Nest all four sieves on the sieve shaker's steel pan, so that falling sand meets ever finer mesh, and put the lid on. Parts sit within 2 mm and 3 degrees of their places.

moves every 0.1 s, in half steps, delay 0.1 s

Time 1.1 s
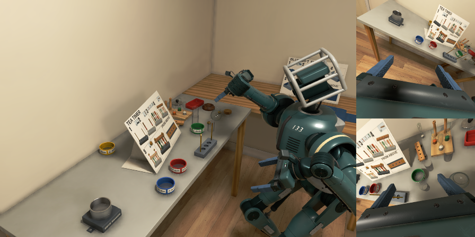C527 R556672643425566502524525594110e572623574 L567659449428554544540481590110e660680412

hold
R500496500 L500496500
R500486500e500486500 L500486500e500486500
R500474500e500472500 L500474500e500474500
R500462500e500462500 L500462500e500462500
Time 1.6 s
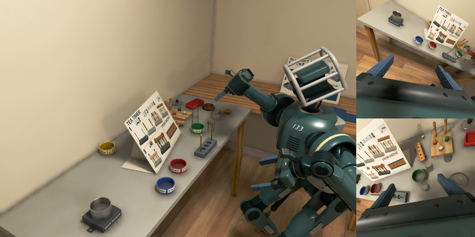C527 R556669643425566502524525594110e572620573 L567655449428554544540481590110e660676412

R500452500e502458499 L500452500e498452500
R500450500e502456499 L500450500e499450498
R500458500e500458500 L500456500e500456500
R500458500e500458500 L500458500e500458500
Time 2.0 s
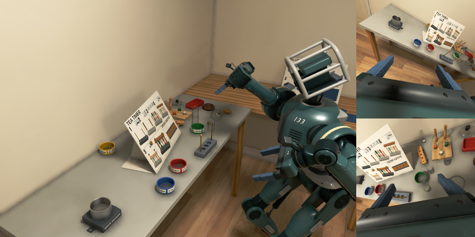C527 R556659643425566502524525594110e573611573 L567645449428554544540481590110e660666412

R500458500e500458500 L500458500e500458500
R500458500e500458500 L500460500e500458500
R500460500e500460500 L498460500e500460500
R500462500e500462500 L498462500e500462500
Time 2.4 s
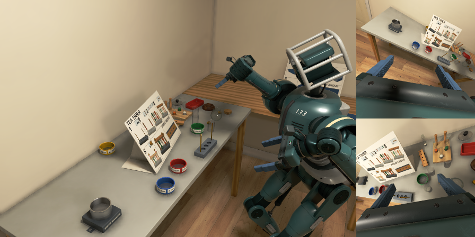C527 R556649643425566502524525594110e573601573 L567636449428554544540481589110e660657412

R500460500e500462500 L500460500e500460500
R500462500e500460500 L500462500e500462500
R500464500e500460500 L500462500e500462500
R500462500e500460500 L500460500e500462500
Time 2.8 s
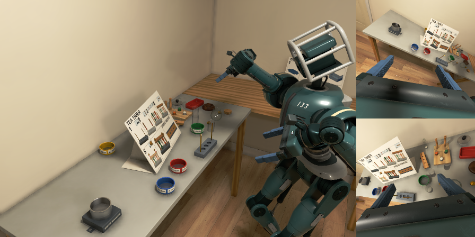C527 R556641643425566502524525594110e573593573 L567627449428554544540481590110e660648412

R500464500e498462501 L500464500e500464500
R500474500e495466503 L500476500e501474502
R500490500 L500490500
hold
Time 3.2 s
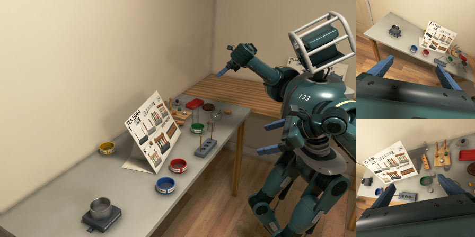C527 R556635643425566502524525594110e572586574 L567621449428554544540481590110e660642412

hold
hold
hold
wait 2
R500500500498500500500
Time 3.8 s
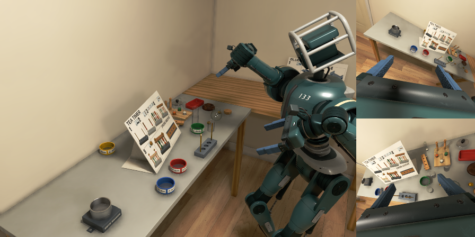C527 R556635643425566502524525594110e572586574 L567621449428554544540481590110e660642412

R500504498497502497500
R501506496495502497500
R501508496493504496500
R503510497491504496500
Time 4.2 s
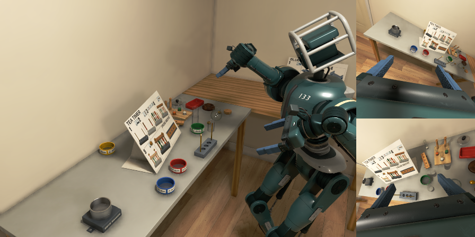C527 R557636643427568500527529592110e572587574 L567621449428554544540481590110e660642412

R503512495487504493500
R504514493486506491500
R506516491484508490500e500496498
R506516491484508488500e502494500
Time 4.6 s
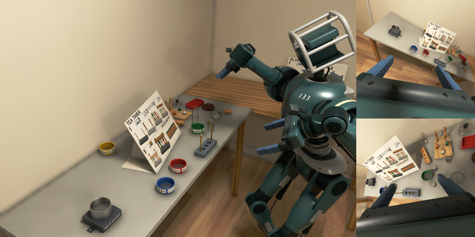C527 R557640641431572496533536587110e572587574 L567621449428554544540481590110e660642412

R507518489482510488500e502498500
R507520489479512485500
R509520488477512484500
R511522486477512482500e499500504
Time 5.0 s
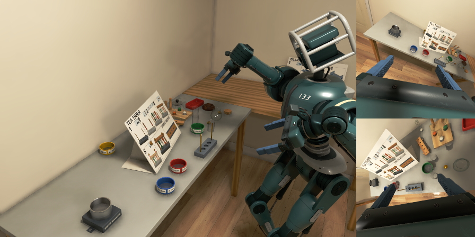C527 R559644639439579490545545577110e571587575 L567621449428554544540481589110e660642412

R513524487478514481500e500498502
R514522485478516479500e500500500
R516522485477518476500e498502501
R518524484475518474500e497502503
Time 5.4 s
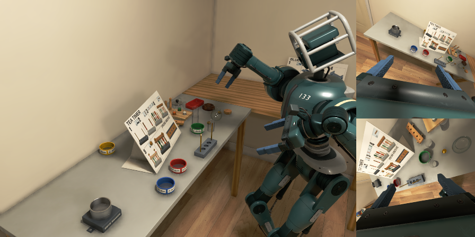C527 R562649635451585482561548562110e571587575 L567621449428554544540481590110e660642412

R520524484475520474500e495502503
R522524483478522472500e497502503
R522524483479522468500e498502501
R524522483478524464500e497502503
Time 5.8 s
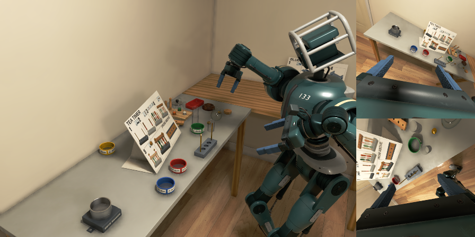C527 R567654631467590473580542542110e570587576 L567621449428554544540481590110e660642412

R528520484480526463500e497502503
R531518482482526461500e497502503
R531516482485528460500e497504503
R532516485485528458500e497504505
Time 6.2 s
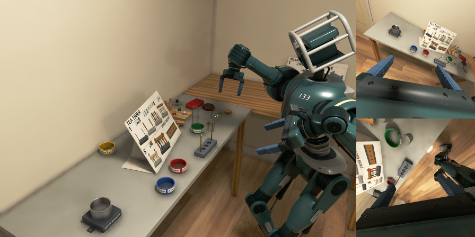C527 R574659628488593465596519519110e570588576 L567621449428554544540481590110e660642412

R534514487488528454500e496502507
R535510490492530453500e497502505
R535508490497530452500e497504503
R537506490499528451500e497504503
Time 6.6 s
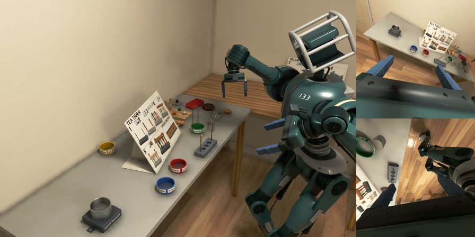C527 R582661625513590459599484495110e569589578 L567621449428554544540481590110e660642412

R536502494503528449500e497502505
R537500498506528446500e495504505
R537498500511526445500e495504505
R534496504516524446500e497502505
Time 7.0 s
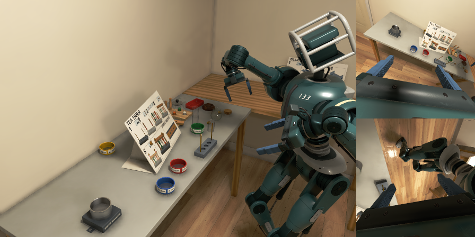C527 R590661625540582458581447474110e568589579 L567621449428554544540481590110e660642412

R534492506521524445500e497502505
R533490510525522444500e497504505
R529488515531518448500e495506503
R528484519535514446500e495506503
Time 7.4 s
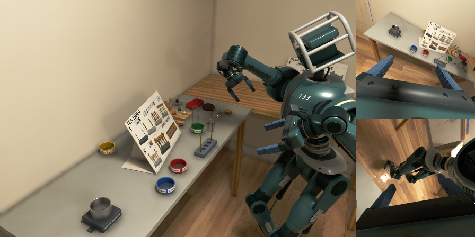C527 R597659627564568464548428450110e567590580 L567621449428554544540481590110e660642412

R528480523539512445500e495506505
R526478529546508445500e492512506
R528470539549500437500e484522507
R538454550542492425500e471550512
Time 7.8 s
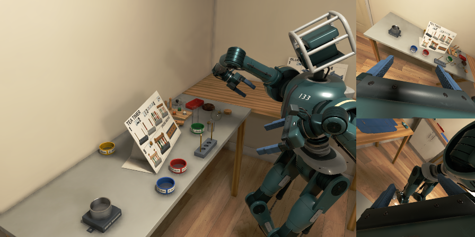C527 R604653634588543479513436424110e565593581 L567621449428554544540481590110e660642412

R546438548512490423500e461576516
R546434531474498434500e461592516
R537438510454512452500e469594511
R526446494450524466500e477588509
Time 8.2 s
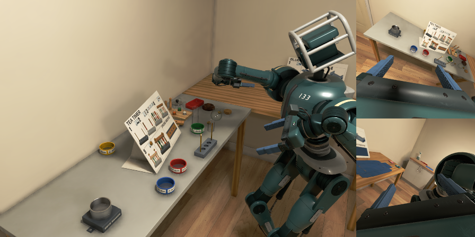C527 R613640640598494479481429433110e557612585 L567621449428554544540481590110e660642412

R517452488454530475500e485580513
R510456484457536480500e489576514
R503458480458540484500e494578517
R497458477461542489500e499580514
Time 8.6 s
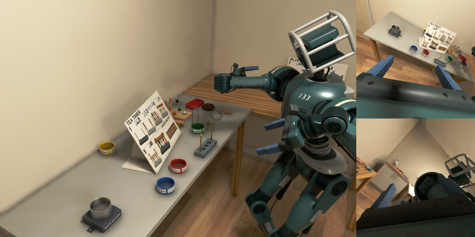C527 R615630637586469461455416468110e554629588 L567621449428554544540481590110e660642412

R491458475467546492500e502576519
R485460474470550495500e505574522
R482458471474552498500e509570525
R476454470477556501500e512566529
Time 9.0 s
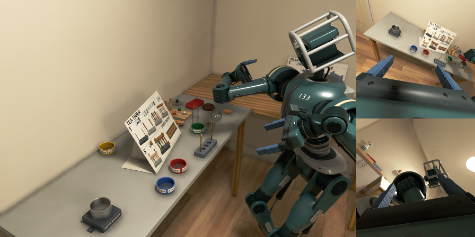C527 R612621631566454440447415507110e556645592 L567621449428554544540481589110e660642412

R468450470479560501500e513560532
R460446468484564500500e514550538
R450442468487572501500e514544544
R441438472491580502500e513534550
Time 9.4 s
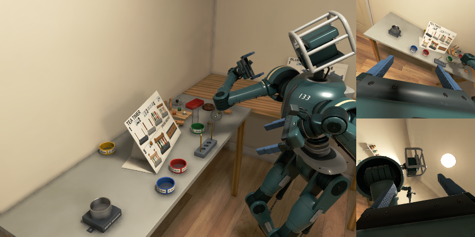C527 R603609624531447421461417541110e558657601 L567621449428554544540481589110e660642412

R431438478495586503500e514524557
R425442487501590504500e512516556
R424450499507592506500e513512558
R428458510512590509500e514506557
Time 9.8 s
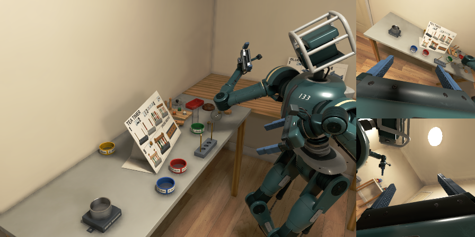C527 R587596621477448418498416554110e561661613 L567621449428554544540481590110e661642412

R432466519519590508500e512502554
R436470526525588508500e517500559
R444472528534586504500
R453472518540578497500
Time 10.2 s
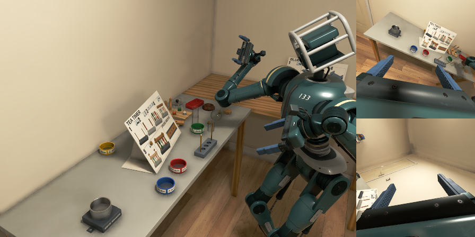C527 R573590625431461440531408524110e565661627 L567621449428554544540481589110e661642412

R461476493538558486500
R469488464528528476500
R474502443514506464500
R472518434502496455500
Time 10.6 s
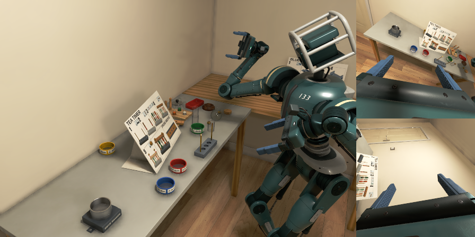C527 R565587619412488454516401495110e572656642 L567621449428554544540481590110e661642412

R472530434493496449500e526478547
R471540440488498446500e527482543
R470546450482504446500e521484532
R468550460477510448500e519486525
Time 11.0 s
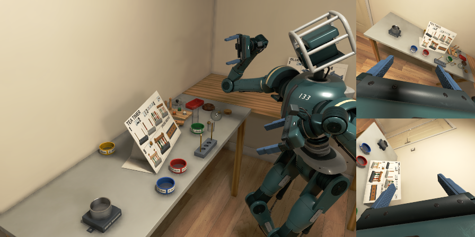C527 R558596606414520454476403503110e577651651 L567621449428554544540481590110e661642412

R469550466473514449500e516488520
R469550472472520451500e510490517
R470548479472524454500e509490512
R471548483473526459500e510494510
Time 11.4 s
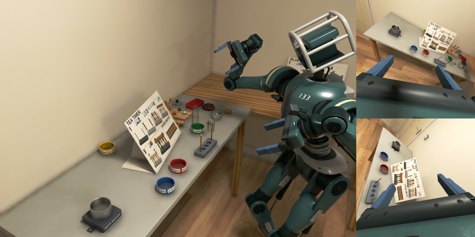C527 R551607599419543460445421527110e580648655 L567621449428554544540481590110e661642412

R470550487474528461500e510496510
R472550489474532463500e508496510
R475550492477534466500e506496510
R477552493479534468500e508496510 L500500500
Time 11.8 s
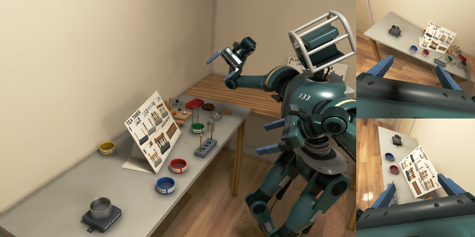C527 R545618597425559469435447554110e582647657 L567621449428554544540481590110e661642412

R479552495478534470500e508498508
R482552498480534473500e508498508
R484550500483534476500e506500508
R485550503485534478500e507498506
